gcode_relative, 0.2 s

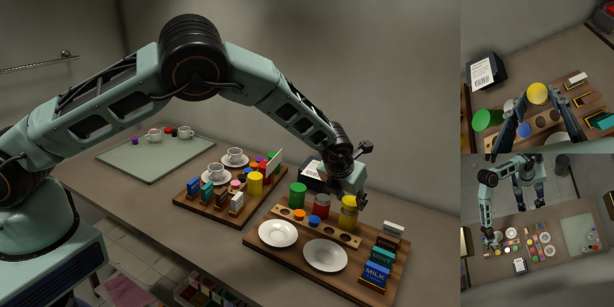R 627 -425 903, 56 -11 -82, -19 -98 0, 50. Base. Camera -110 -559 1424, 71 52 -49, 58 -81 -1

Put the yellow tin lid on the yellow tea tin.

G91 G1 X1.3 Y-0.9 Z-12.4 A0.0 B0.0 C0.0 S43.7
